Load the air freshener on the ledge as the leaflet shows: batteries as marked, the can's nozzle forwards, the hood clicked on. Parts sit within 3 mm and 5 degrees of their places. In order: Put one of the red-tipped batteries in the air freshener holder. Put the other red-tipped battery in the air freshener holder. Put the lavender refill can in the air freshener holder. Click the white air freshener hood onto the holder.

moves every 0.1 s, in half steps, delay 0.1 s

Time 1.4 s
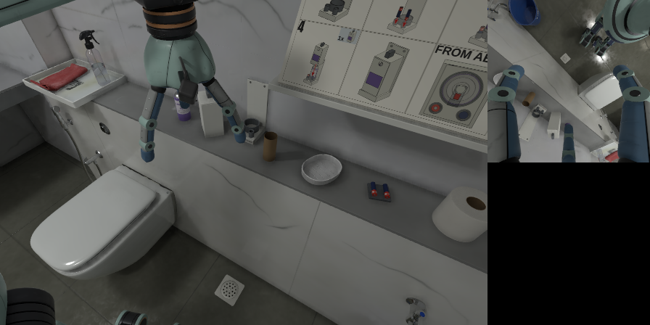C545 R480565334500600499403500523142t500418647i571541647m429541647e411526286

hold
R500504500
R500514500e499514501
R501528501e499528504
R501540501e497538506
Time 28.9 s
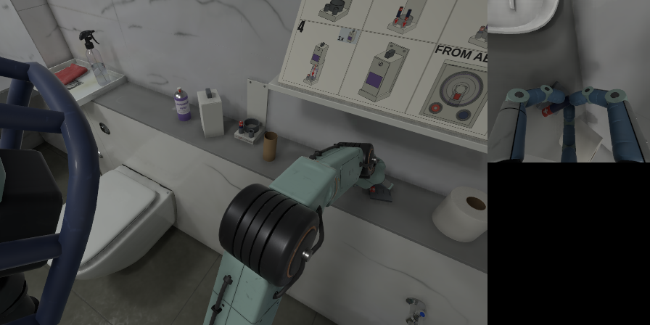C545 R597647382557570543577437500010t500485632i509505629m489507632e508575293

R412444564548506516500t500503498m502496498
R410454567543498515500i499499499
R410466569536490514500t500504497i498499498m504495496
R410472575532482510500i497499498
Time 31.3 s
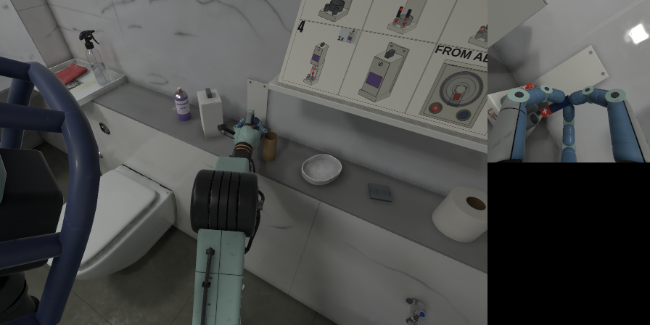C545 R508633439520488597584450477011t500485632i510505630m488507632e493585312

R500510500499500501500
R499518499494500503500
R499516499
R500510500i499499499
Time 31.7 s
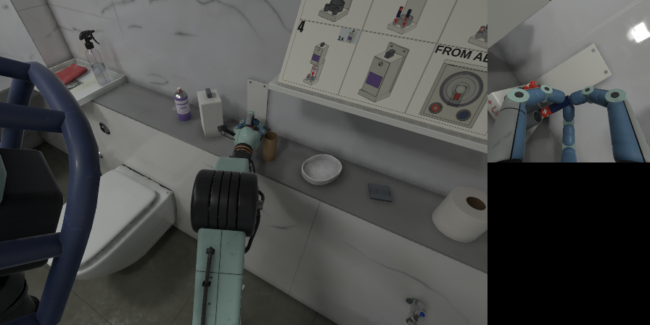C545 R508635439520490597584451478011t500485632i510505630m488507632e493585312

R500512500
R500516500
hold
hold
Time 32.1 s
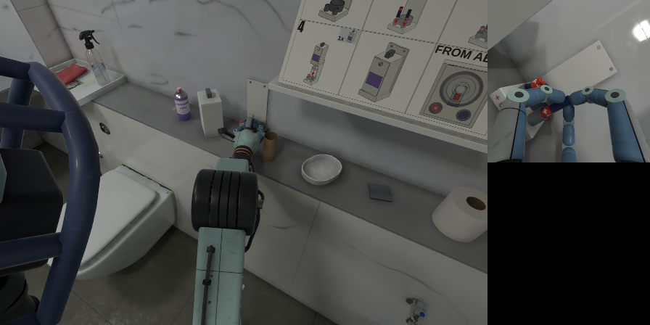C545 R508638439520490598584451478010t500485632i509505630m488507632e493586313

R500500500
hold
R500502500
R500508500
R500516500
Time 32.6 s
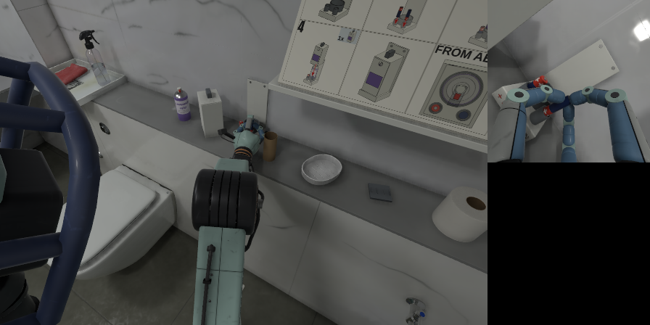C545 R508639439520490598584451478010t500485632i509505630m488507632e493586313

R500520500
R500518500
R500512500
hold
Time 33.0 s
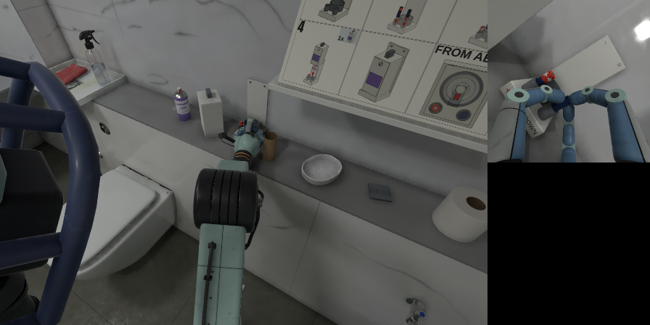C545 R508643439520490598584451478010t500485632i509505630m488507632e493588315

hold
Rt500501499m501498499
Rt500500501i499500500m501500500
Rt500498500i502501500m498501500
Rt500496500i504502500m496502500
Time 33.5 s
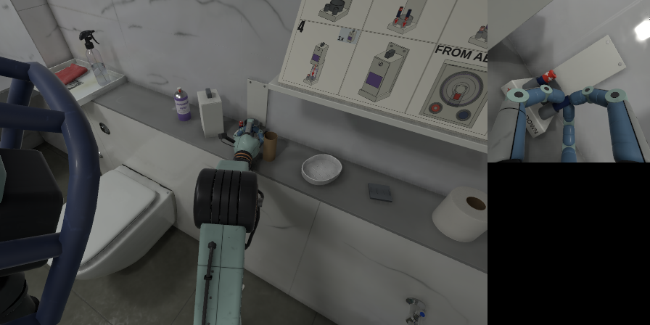C545 R508643439520490598584451478011t500484632i509505630m488507632e493588315

Rt500493500i508505501m493503500
Rt500494500m494503500
Rt500497500i506504502
hold
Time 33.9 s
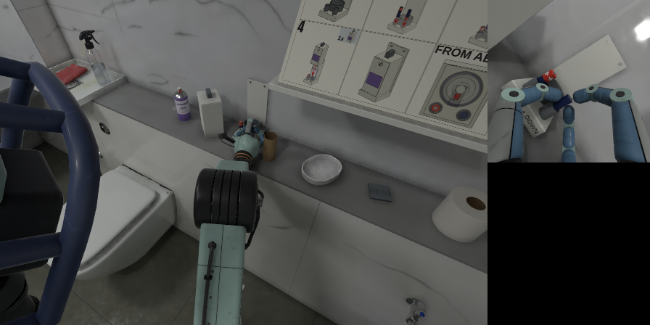C545 R508643439520490598584451478024t500478633i516508631m482510632e494588316

hold
Ri501501501
R498494487
R494486468
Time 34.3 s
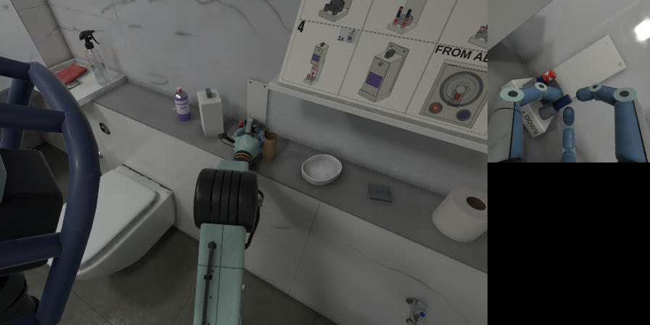C545 R508643438520490598584451478028t500477632i519511632m481511632e493588316

R487476445
R480470427
R471472425
R467476435
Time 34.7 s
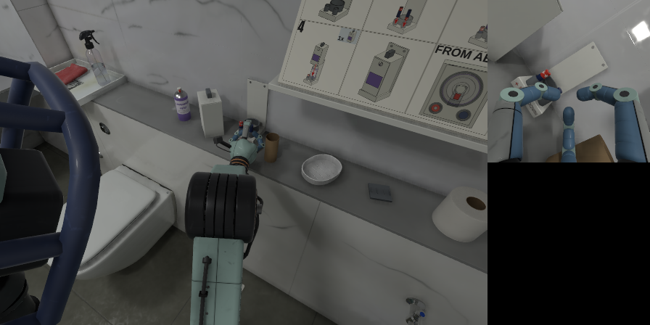C545 R505637426520490598584451478028t500478632i519511633m481511632e493581307

R466478439
R459476433
R460476431
R469482445
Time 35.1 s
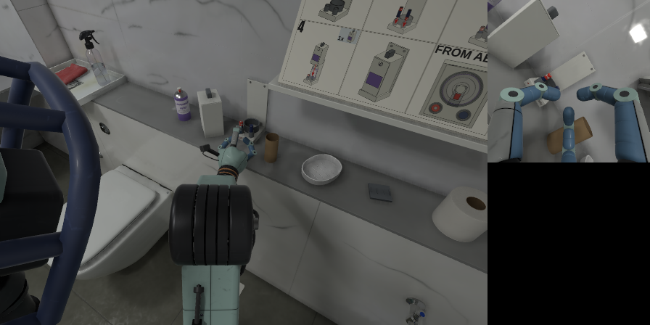C545 R496632411520490598584451478028t500478632i519511633m481511632e491573295

R483490468
R492496488
hold
hold
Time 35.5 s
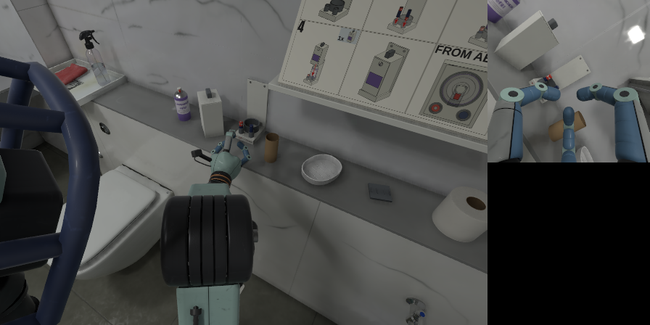C545 R493630405520490598584451478028t500478632i519511633m481511632e490570288

Rm500500501
Rt500493506i506504506m494503506
Rt500476515i522513515m478513515
Rt500457515i537522515m463521515
Rt500452508i544525508m456525508
Rt500466501i531518501m469518501
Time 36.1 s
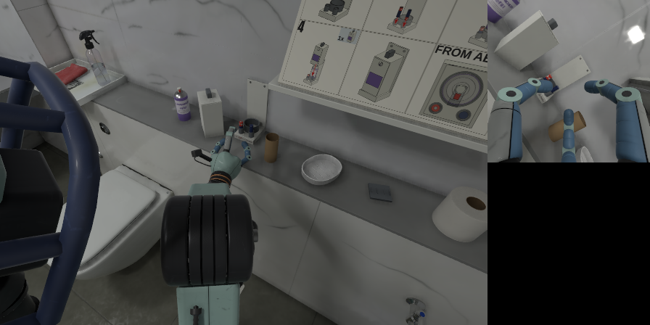C545 R493630405520490598584451478072t500455646i537522646m462522646e490570288

Rt500480497i519511497m482511497
hold
Rt500496499m497502499
hold
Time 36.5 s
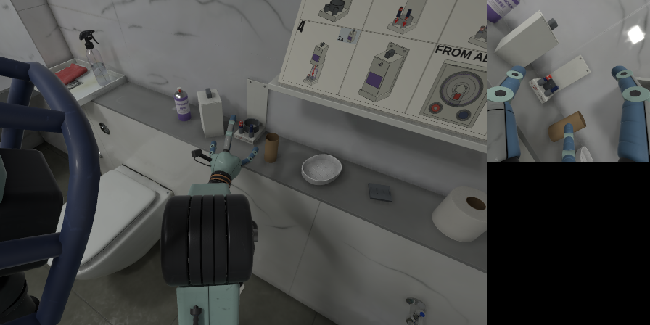C545 R493630405520490598584451478142t500420647i569540647m431540647e490570288

R500494500e500494497
R499480499e498484496
R499466499e497470494
R500454497e497460492
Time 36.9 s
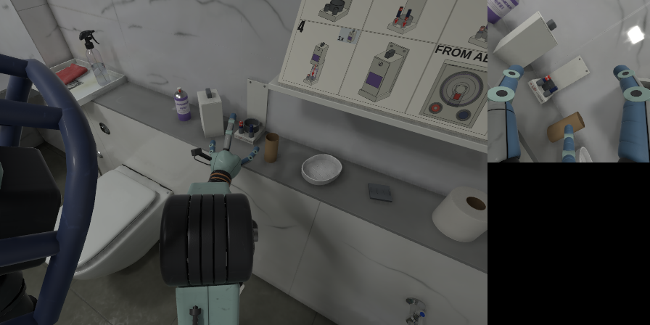C545 R493629405520490598584451478142t500418646i571541646m429541647e490569288

R500446497e498454487
R499446499e497454489
R500450500e497456494
R501458501e496458499
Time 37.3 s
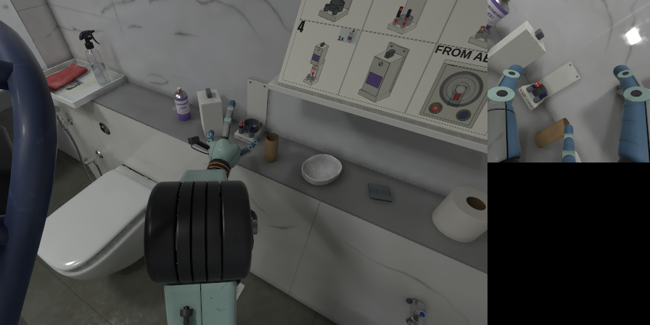C545 R493617405520490598584451478142t500418647i571541646m429541647e489559285

R500460500e496458502
R499462501e494458503
R499458501e496458502
R500460500e497460503
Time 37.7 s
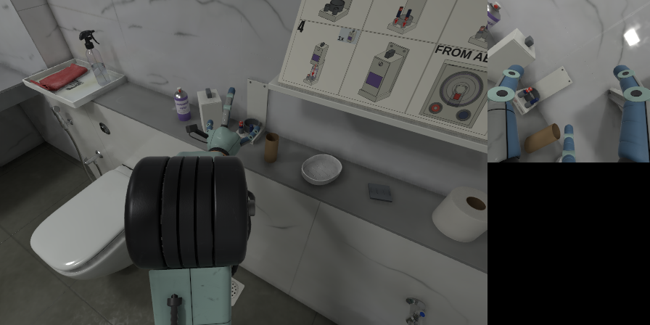C545 R493608405520490598584451478142t500418647i571541646m429541647e489550285

R501460501e497460503
R500462503e497460503
R499462501e497460503
R500468500e497462506
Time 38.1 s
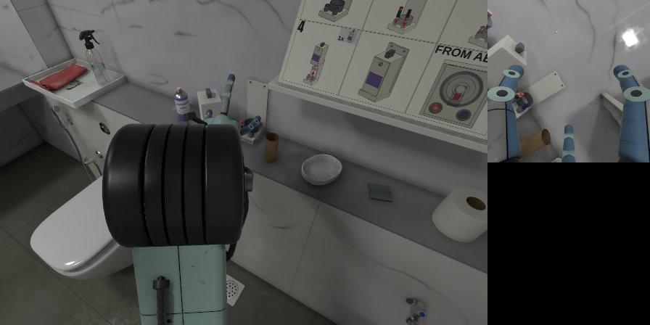C545 R493599405520490598584451478142t500418647i571541646m429541647e488541286

R501480501e499470510
hold
hold
hold
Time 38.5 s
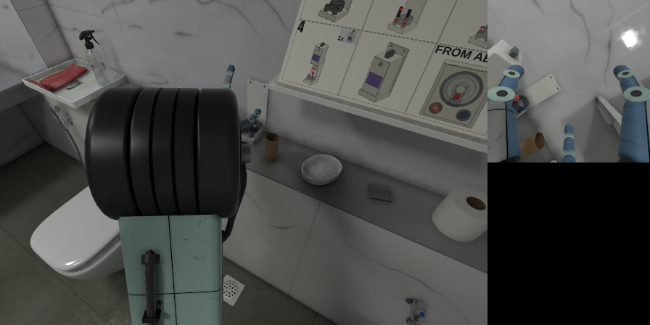C545 R493594405520490598584451478142t500418647i571541646m429541647e487535287

hold
hold
hold
B503503500
B508508500
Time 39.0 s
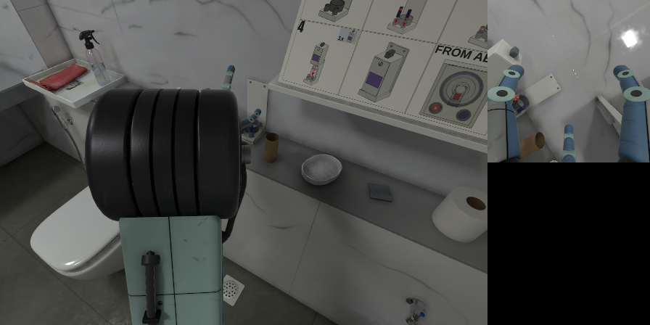C545 R493594405520490598584451478142t500418647i571541646m429541647e487535287

B514514500
B519519500
B524524500
B528528500
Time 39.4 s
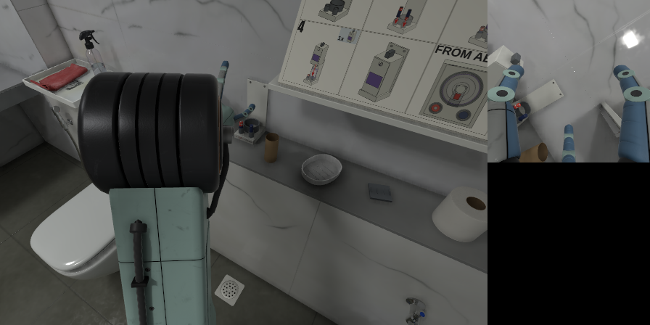C545 R489594411520490598584451478142t500418647i571541646m429541647e483535293

B531532500
B534534500
B535535500
B536536500
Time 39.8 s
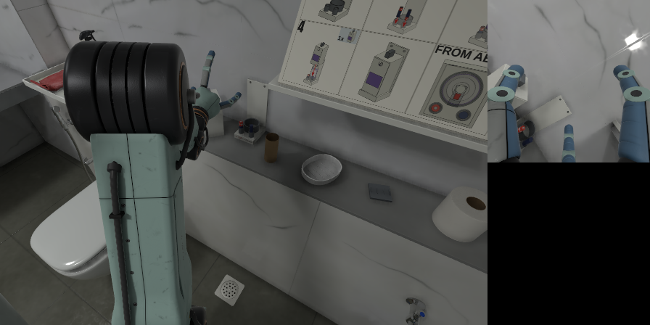C545 R477594430520490598584451478142t500418647i571541646m429541647e473535309

B535535500
B533534500
B531532500
B529529500
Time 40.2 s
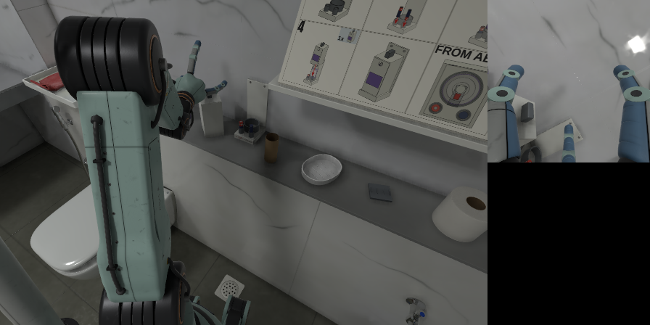C545 R466594448520490598584451478142t500418647i571541646m429541647e462535328

B525525500
B520520500
B515514500
B510509500
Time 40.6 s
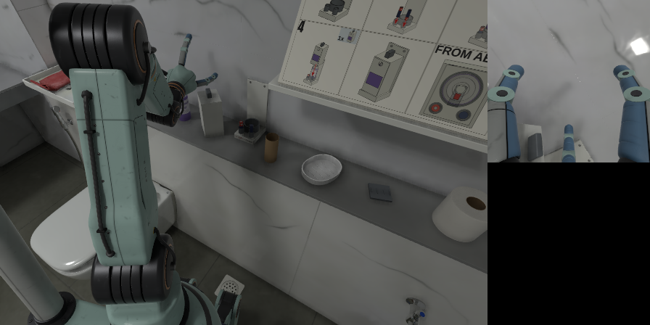C545 R458595460520491598584451478142t500418647i571541646m429541647e453535341

B504504500
hold
hold
hold
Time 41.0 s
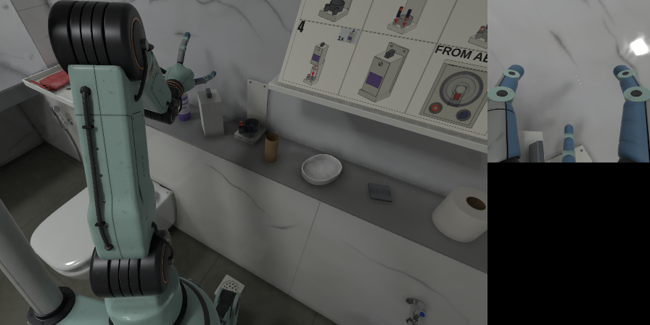C545 R457594462520490598584451478142t500418647i571541646m429541647e451535344

hold
hold
hold
R495504512493496496500t500504500i495497500m504498500
R491508524483494492500t500513500i489494500m510494500
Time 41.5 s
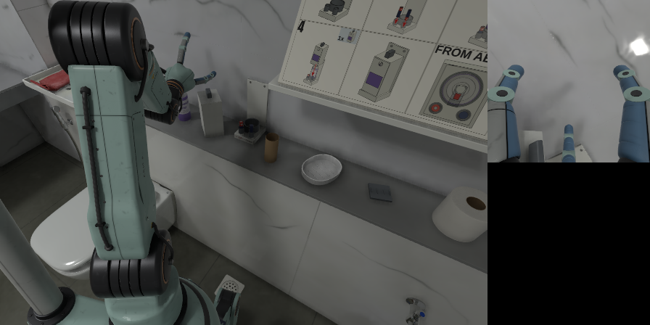C545 R457594462520490598584451478142t500418647i571541646m429541647e451535344

R488514537473490489500i489494500m510494500
R482516543464484483500t500510500i490494500m509494500
R479516541458480478500t500506500i490494500m509495500
R479516535453478474500t500505500i490494500m509495500
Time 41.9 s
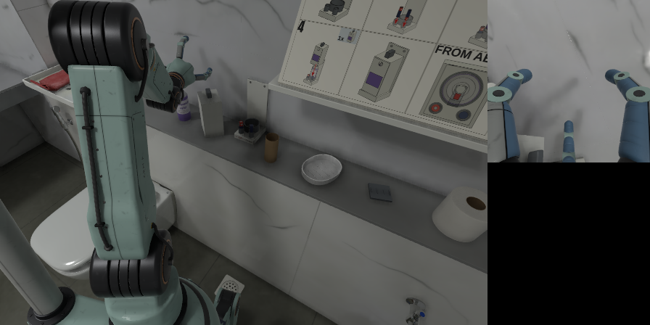C545 R454598470512507599581441494122t500431647i559534647m440535647e452535343

R483516528453476471500t500505500i490494500m509495500
R484516521455474470500t500506500i490494500m509495500
R485518516455470470500t500508500i491494500m510494500
R485518511453470468500t500508500i496498500m509495500
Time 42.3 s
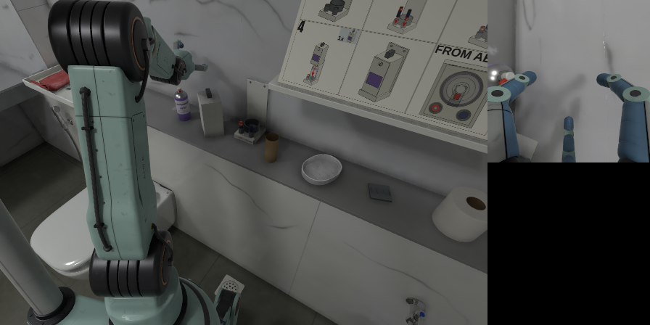C545 R450602476501539592564429529100t500438647i547527647m450529647e452534343

R487520505455468467500t500509500i496498500m504498500
R484522499455464467500t500508500m503498500
R484522497453460468500t500499500i499499500m501499500
R486526495453456468500t500500499i494496499m507496499
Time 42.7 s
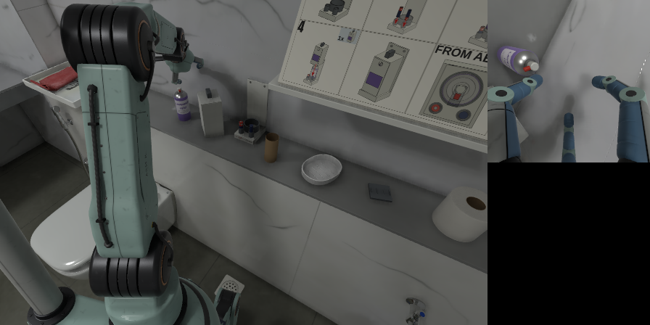C545 R448607477495565576540432561085t500447647i542524647m458525647e452537349

R481530491453452471500t500504500i499500500m501499500
R477534490456452474500t500504500i496498500m503498500
R477534487459452476500t500504500i502501500m498501500
R480530487462456482500t500502500i502501500
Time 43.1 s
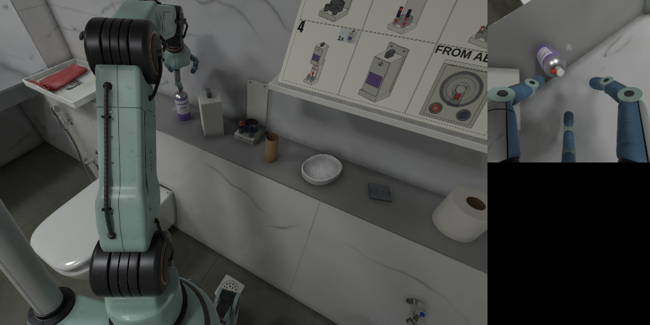C545 R444613475492588547500453588077t500450647i539522646m461522647e451546361

R484520488473468489500
R490514491484480494500m499501500
R495506493491490498500
hold
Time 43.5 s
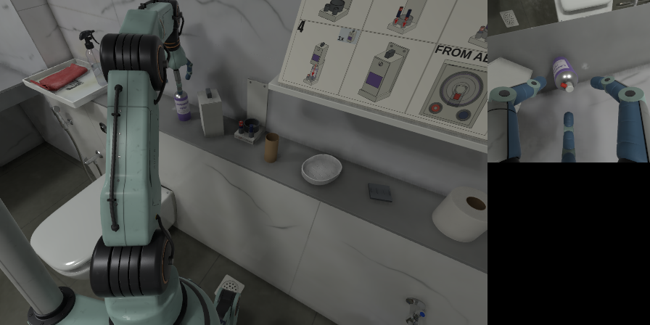C545 R440619471493597521468478592078t500453647i540523646m460523647e449555371

hold
R503520506500506500500
R506540508500512500500
R503558511500510500500
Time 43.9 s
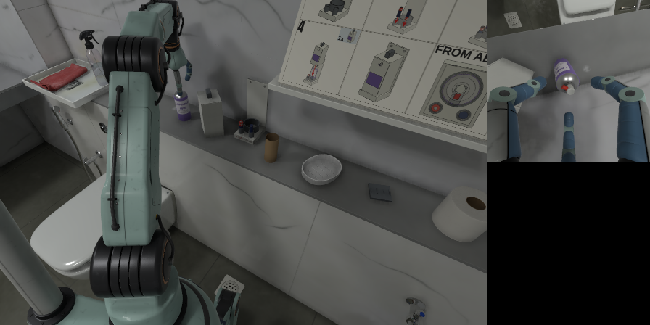C545 R440621471493598520469479593078t500453647i540523646m460523647e449556372

R499560513500506500500
R498552511
R499538507
R500520503
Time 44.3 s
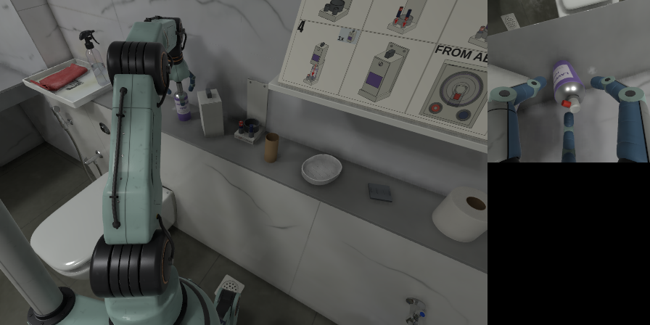C545 R440633474494598519473480594078t500453647i540523646m460523647e448560375

hold
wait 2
Rt500505500i496498500m504497500
hold
Rt500505500i496497500m504497500
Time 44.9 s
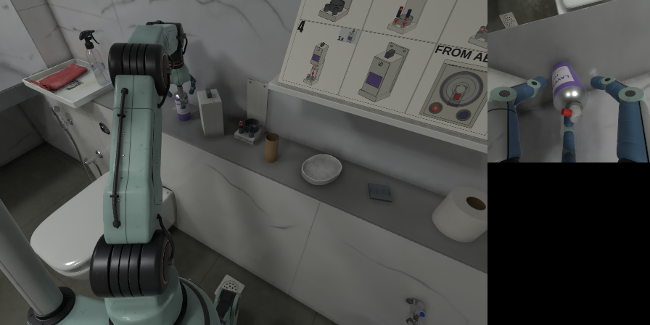C545 R440635474494598520473479594077t500453647i540523646m460523647e448560376

Rt500505500i496497500m505498500
Rt500505500i496497500m505498500
Rt500505500i496498500m505498500
Rt500505500i496498500m504497500
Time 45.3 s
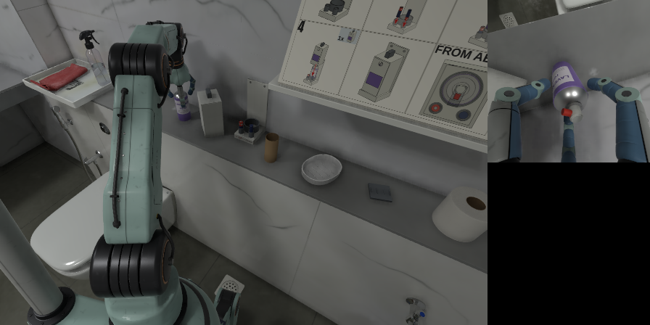C545 R440635474494598520473479594066t500459647i536520647m465520647e448560376

Rt500505500i496498500m504497500
Rt500505500i496498500m504497500
Rt500505500i496498500m505497500
Rt500502500i496498500m505498500
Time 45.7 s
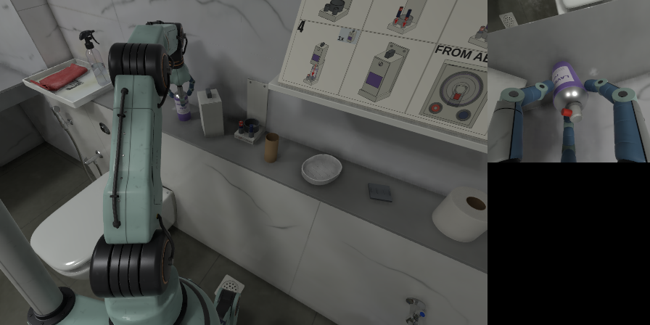C545 R440635474494598520473479594053t500466647i531518647m470517647e448560376

Rt500500499i500500499m505498500
Rt500506498i494496498m506497498
Rt500515495i483490494m516491493
Rt500523492i473485488m525486487
Rt500523491i472484487m526485486
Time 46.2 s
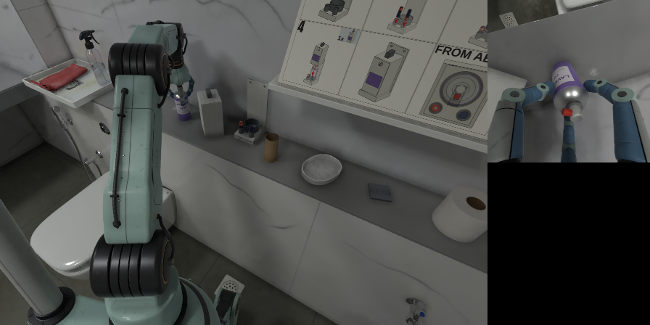C545 R440635474494598520473479594049t500467646i530517646m473515647e448560376

R500498500
R499494499i473483487
R500484497500502500500
R500468492
